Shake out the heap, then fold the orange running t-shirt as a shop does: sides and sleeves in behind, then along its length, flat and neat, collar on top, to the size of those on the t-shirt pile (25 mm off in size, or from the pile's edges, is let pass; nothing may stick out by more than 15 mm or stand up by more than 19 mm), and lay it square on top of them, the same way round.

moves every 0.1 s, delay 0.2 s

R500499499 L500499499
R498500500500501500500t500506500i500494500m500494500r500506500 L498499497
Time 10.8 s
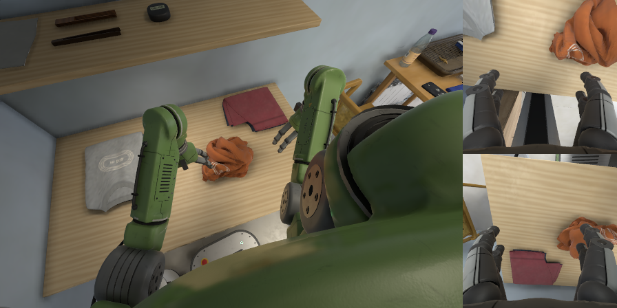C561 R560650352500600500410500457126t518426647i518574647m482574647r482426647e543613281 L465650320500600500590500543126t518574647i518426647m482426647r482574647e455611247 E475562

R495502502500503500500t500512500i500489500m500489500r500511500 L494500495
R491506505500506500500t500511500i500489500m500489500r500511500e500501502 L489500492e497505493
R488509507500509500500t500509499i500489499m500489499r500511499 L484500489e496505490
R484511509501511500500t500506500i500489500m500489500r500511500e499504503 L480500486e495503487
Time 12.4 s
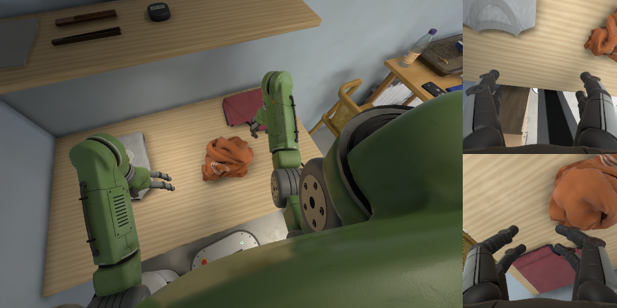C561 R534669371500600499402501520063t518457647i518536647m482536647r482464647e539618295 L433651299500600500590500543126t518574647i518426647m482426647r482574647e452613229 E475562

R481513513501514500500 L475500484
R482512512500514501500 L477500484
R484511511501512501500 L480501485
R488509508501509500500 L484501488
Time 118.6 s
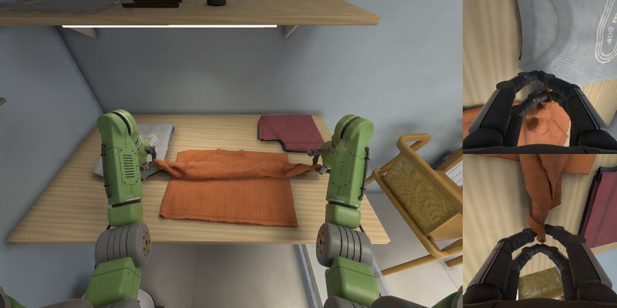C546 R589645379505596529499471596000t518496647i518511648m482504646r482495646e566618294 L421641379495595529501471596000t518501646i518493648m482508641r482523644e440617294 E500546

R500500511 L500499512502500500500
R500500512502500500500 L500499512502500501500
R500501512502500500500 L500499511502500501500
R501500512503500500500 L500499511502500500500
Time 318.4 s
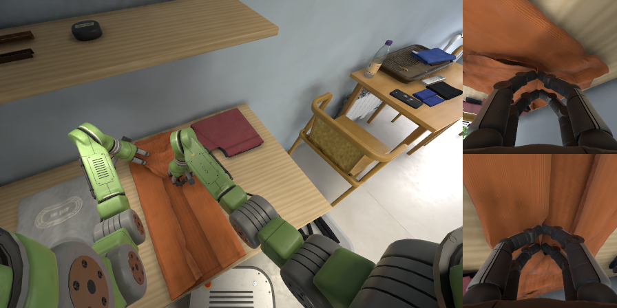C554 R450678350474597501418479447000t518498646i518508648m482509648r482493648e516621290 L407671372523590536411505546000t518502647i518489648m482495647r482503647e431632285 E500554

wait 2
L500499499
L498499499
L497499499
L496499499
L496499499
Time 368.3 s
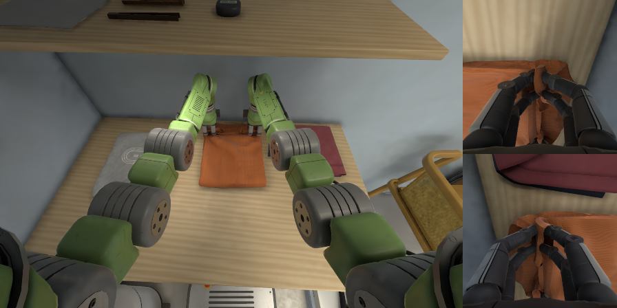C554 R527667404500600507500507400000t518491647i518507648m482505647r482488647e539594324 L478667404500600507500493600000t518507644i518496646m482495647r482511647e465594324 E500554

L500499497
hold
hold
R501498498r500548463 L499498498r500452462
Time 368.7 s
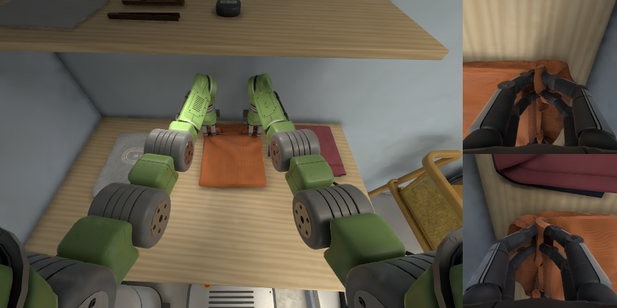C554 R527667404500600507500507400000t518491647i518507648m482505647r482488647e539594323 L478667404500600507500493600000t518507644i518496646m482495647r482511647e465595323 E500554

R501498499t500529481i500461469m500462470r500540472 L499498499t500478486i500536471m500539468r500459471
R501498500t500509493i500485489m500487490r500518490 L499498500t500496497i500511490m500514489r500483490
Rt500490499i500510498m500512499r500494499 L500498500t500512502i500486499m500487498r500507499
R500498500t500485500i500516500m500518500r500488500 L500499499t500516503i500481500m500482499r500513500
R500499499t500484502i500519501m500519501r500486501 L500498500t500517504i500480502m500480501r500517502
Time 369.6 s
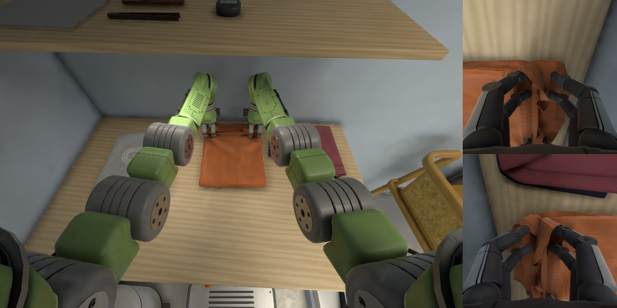C554 R527666406500600507500507400033t518475647i518524646m482524647r482476646e539590326 L478666406500600507500493600033t518525647i518476647m482476646r482524647e465591326 E500554

Rt500501500 L500498499
R501498499 L500497499e501481506
R501499499 L499498497e500483506
R500497499e500485505 L499497497e499487504
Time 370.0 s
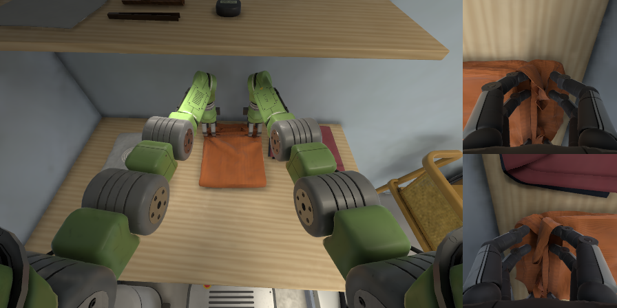C554 R527666407500600507500507400030t518477647i518523646m482523646r482477646e539588327 L478666407500600507500493600031t518523647i518477647m482476647r482524647e466585328 E500554

Re500488503 Le499495502
hold
hold
hold
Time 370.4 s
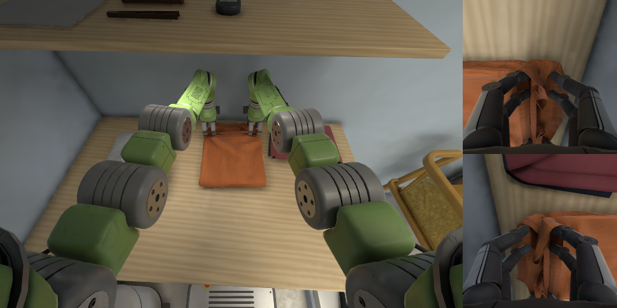C554 R527665408500600507500507400030t518477647i518523646m482523646r482477646e538583329 L478665407500600507500493600031t518523647i518477647m482477647r482523647e466581329 E500554

hold
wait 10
R500497497501500500500e501506498 L500497498501500500500e500510498
R500496499502500500500e501512496 L500496500502500500500e500517496
R500495500504500500500 L501495501503500500500e499523494
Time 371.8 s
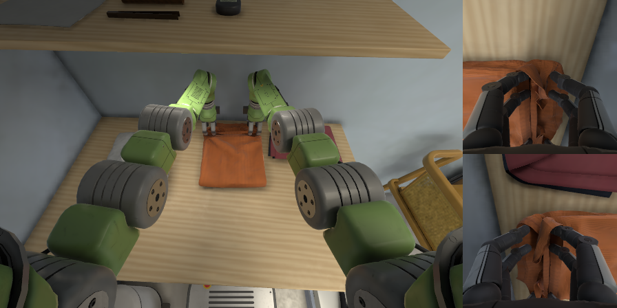C554 R527665408500600507500507400030t518477647i518523646m482523646r482477646e538584329 L478665408500600507500493600031t518523647i518477647m482477647r482523647e466582329 E500554

R499493501505500500500 L501493501505500500500
R499491501506500500500 L501491500506500500500
R499489501506500500500 L501490500506500500500
R499489500506500500500 L501489501506500500500
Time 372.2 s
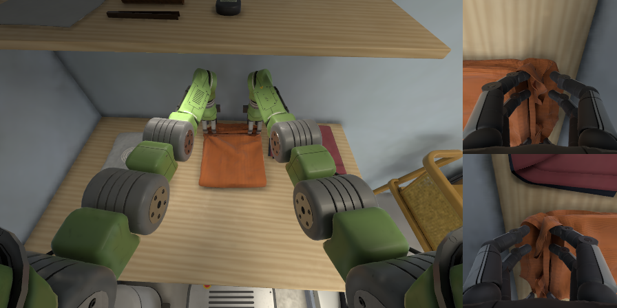C554 R526663410500599513500513401030t518477647i518523646m482523646r482477646e538591324 L478663410500599513500487599031t518523647i518477647m482477647r482523647e465594324 E500554

R500489500505500500500 L501489500505500500500
R500489500505500500500 L500489500505500500500
R500488501505500500500 L500488500505500500500
R500489500504500500500 L500488499505500500500
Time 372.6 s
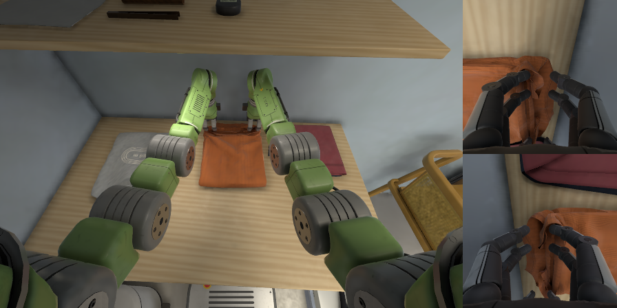C554 R526659411500598521500521402030t518477647i518523646m482523646r482477646e539597321 L479659411500598521500479598031t518523647i518477647m482477647r482523647e465600321 E500554

R500488499504500500500 L501488499505500500500
R500489498504500500500 L501489499504500500500
R500490498504500500500 L500490499503500500500
R500492499503500500500 L500492499502500500500
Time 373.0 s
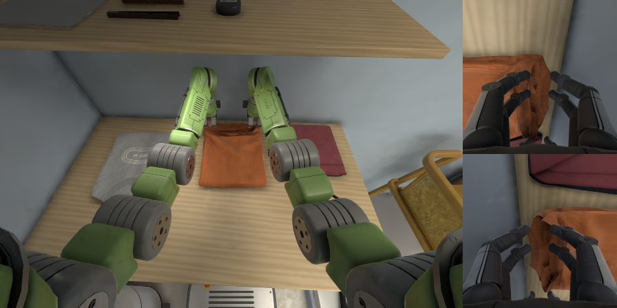C554 R526654412500596527500527404030t518477647i518523646m482523646r482477646e539600318 L479654412500596528500472596031t518523647i518477647m482477647r482523647e465604318 E500554

R500494499502500500500 L500495499502500500500
L500497499
R500498499
hold
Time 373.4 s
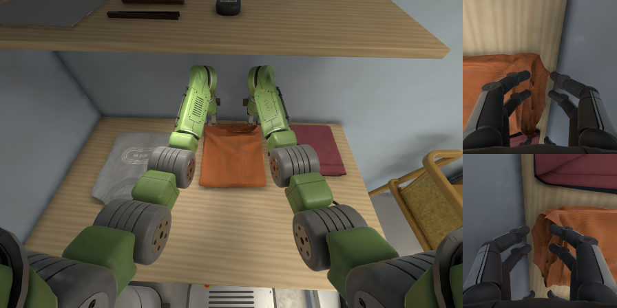C554 R526652412500595531500531405030t518477647i518523646m482523646r482477646e539601316 L479652412500595531500469595031t518523647i518477647m482477647r482523647e465605317 E500554

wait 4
R500499499 L500499499
hold
hold
hold
L500499498
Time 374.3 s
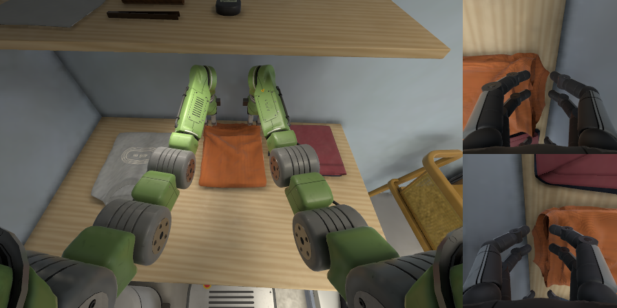C554 R526651412500595531500531405030t518477647i518523646m482523646r482477646e539601317 L479651412500595531500469595031t518523647i518477647m482477647r482523647e465604317 E500554

R500500496499500500500 L500499495499500500500
R500500492498500500500 L500500492498500500500
R501501488497500500500 L500501488497500500500
R501501485496500500500 L499501485496500500500
R501502481495500500500 L499502482495500500500
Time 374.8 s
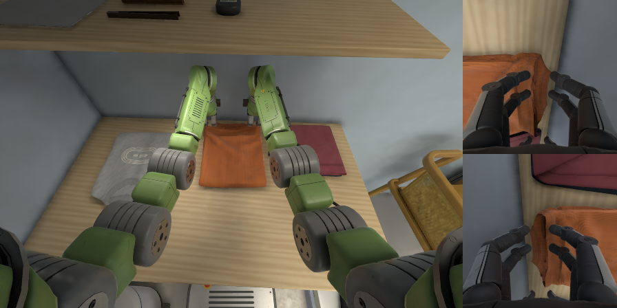C554 R526652410500596528500528404030t518477647i518523646m482523646r482477646e539601316 L479652409500596528500472596031t518523647i518477647m482477647r482523647e465605316 E500554

R500502480494500500500 L499502480494500500500
R500504479493500500500 L499503478493500500500
R501503478493500499500 L500502478493500500500
R501503478494500499500 L500503479493500500500
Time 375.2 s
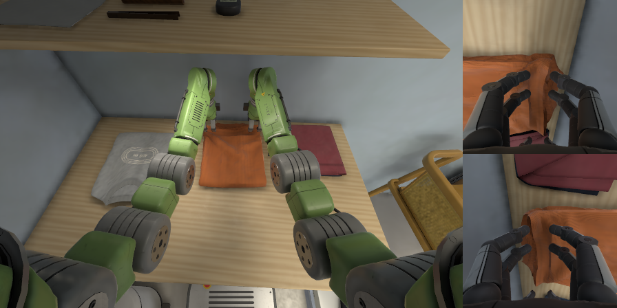C554 R526653402500598520500520402030t518477646i518523646m482523646r482477646e539603313 L479653401500598520499480598031t518523647i518477647m482477647r482523647e465608314 E500554

R501503479494500500500 L499503479493500501500
R501502481494500500500 L499502480494500501500
R500502483494500500500 L500502483495500500500
R500502487496500500500 L500501487496500500500
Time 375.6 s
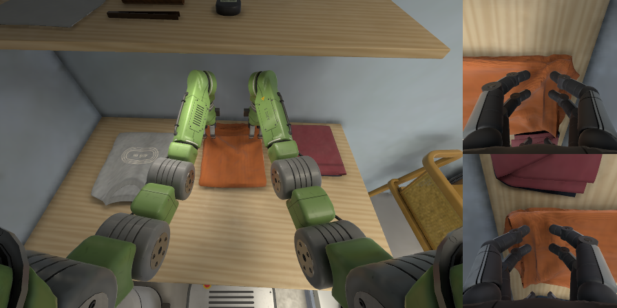C554 R526655393500599512500512401030t518477646i518523646m482523646r482477646e540604310 L478655393499599511500489599031t518523647i518477647m482477647r482523647e465609311 E500554

R500501491497500500500 L499501491497500500500
hold
R500498498 L500500497
hold
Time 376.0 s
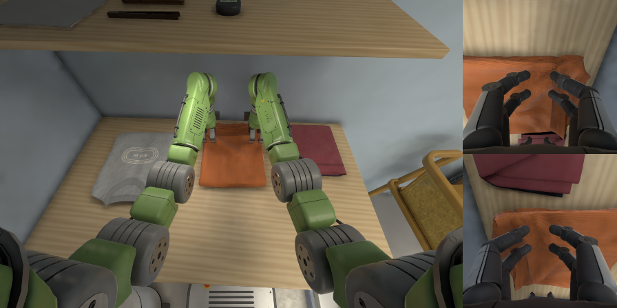C554 R526656389500600507500507400030t518477646i518523646m482523646r482477646e540605309 L478655389500600507500493600031t518523647i518477647m482477647r482523647e464610310 E500554

R500499498
B501500500
B507500500
B519500500
B530500500
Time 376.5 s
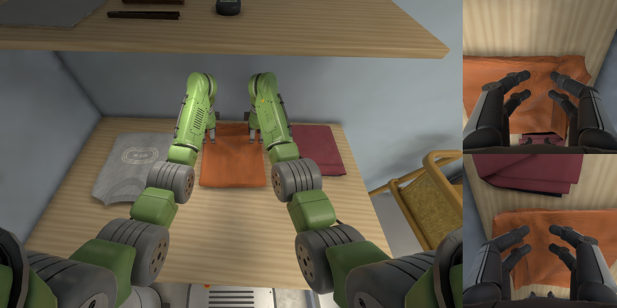C554 R526655389500600507500507400030t518477646i518523646m482523646r482477646e540605310 L478655389500600507500493600031t518523647i518477647m482477647r482523647e464610311 E500554

B535500500
B533500500
B524500500
hold
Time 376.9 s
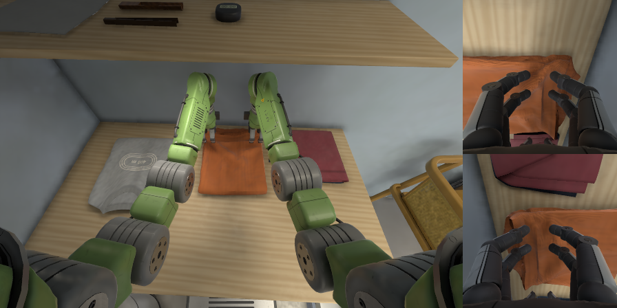C554 R526656390500600507500507400030t518477646i518523646m482523646r482477646e540604311 L478656389500600507500493600031t518523647i518477647m482477647r482523647e464609312 E500554

hold
hold
hold
hold
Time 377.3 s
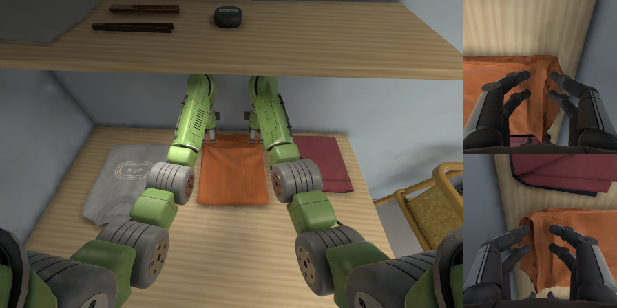C554 R526655388500600507500507400030t518477646i518523646m482523646r482477646e540605307 L478655388500600507500493600031t518523647i518477647m482477647r482523647e464610309 E500554

L499503505
hold
hold
hold
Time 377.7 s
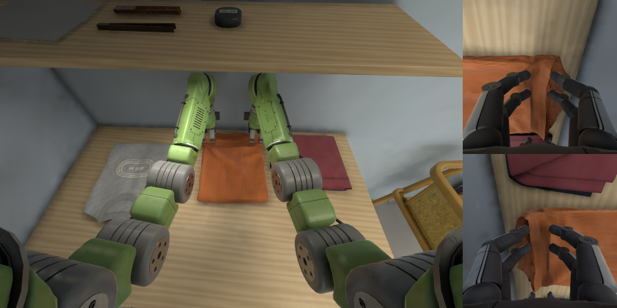C554 R526656389500600507500507400030t518477646i518523646m482523646r482477646e540604309 L478656389500600507500493600031t518523647i518477647m482477647r482523647e464609310 E500554

hold
hold
R500501502 L500501501
R500501504499500500500 L500502503499500500500
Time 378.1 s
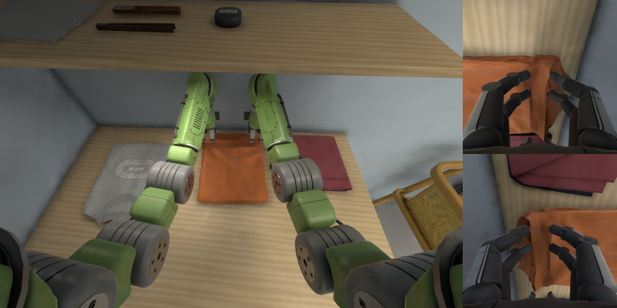C554 R526655389500600507500507400030t518477646i518523646m482523646r482477646e540605310 L478655389500600507500493600031t518523647i518477647m482477647r482523647e464610311 E500554

R499502505498500500500 L501503504498500500500
R499503506498500500500 L501504505497500500500
R499504507497500500500 L501506505497500500500
R499505506497500500500 L501506505497500500500
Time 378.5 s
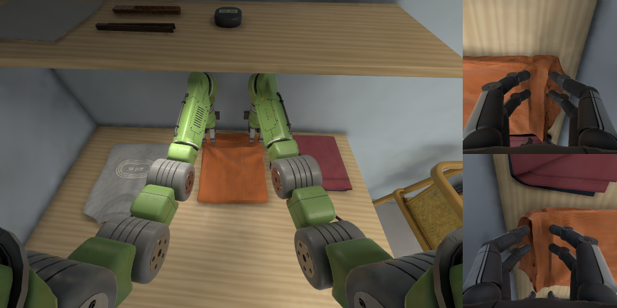C554 R526656391500600505500505400030t518477646i518523646m482523646r482477646e539602312 L479656390500600505500495600031t518523647i518477647m482477647r482523647e465607313 E500554

R499505504498500500500 L501507503
R499506501498500500500 L500507501498500500500
R500507499 L500508499
R500508499 L500508499
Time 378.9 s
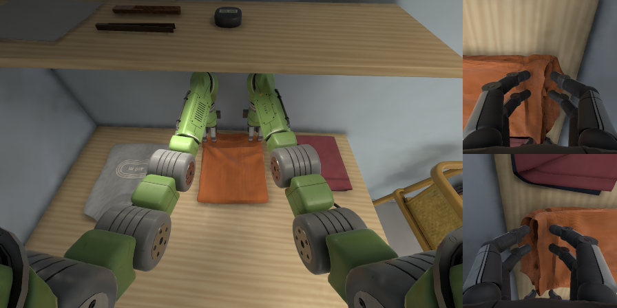C554 R526659393500600501500501400030t518477646i518523646m482523646r482477646e539599317 L479660393500600501500499600031t518523647i518477647m482477647r482523647e465604316 E500554

R500509498 L500509498
R500509498 L500509498
R500509498 L500509499
R501508499 L500508499
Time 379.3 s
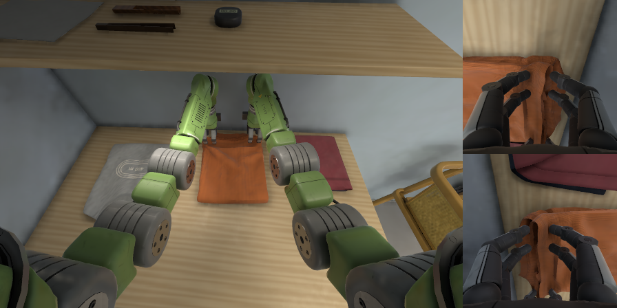C554 R525663394500600500500500400030t518477646i518523646m482523646r482477646e539600317 L479664393500600500500500600031t518523647i518477647m482477647r482523647e465605317 E500554

R501506499 L500505499
R500503499 L499503498
L499501498
hold
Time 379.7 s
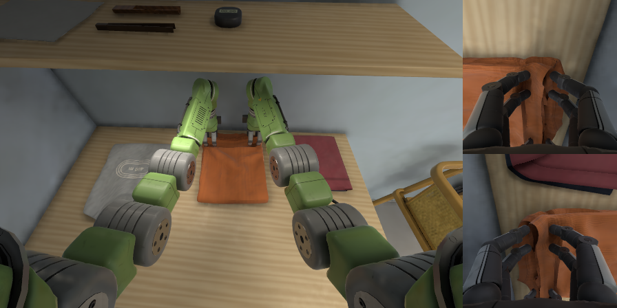C554 R526666394500600500500500400030t518477646i518523646m482523646r482477646e539601317 L479667393500600500500500600031t518523647i518477647m482477647r482523647e465606316 E500554

R500499498
hold
Rt500503500i500498500m500498500r500502500 Lt500497500i500503500m500503500r500496500
Rt500505500i500496500m500495500r500504500 Lt500495500i500505500m500505500r500494500
Rr500504500 Lt500495500i500505500m500505500
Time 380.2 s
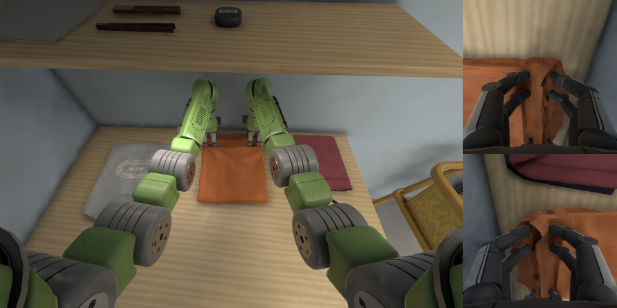C554 R526667394500600500500500400030t518477646i518523646m482523646r482477646e539601317 L479667393500600500500500600030t518523647i518477647m482477647r482523647e465606316 E500554

Rt500505500i500496500m500495500r500504500 Lt500495500i500505500m500505500r500494500
Rt500505500i500496500m500495500r500504500 Lt500495500i500505500m500505500r500494500
Rt500505500i500496500m500495500r500504500 Lt500495500i500505500m500505500r500494500
Rt500505500i500496500m500495500r500504500 Lt500495500i500505500m500505500r500494500
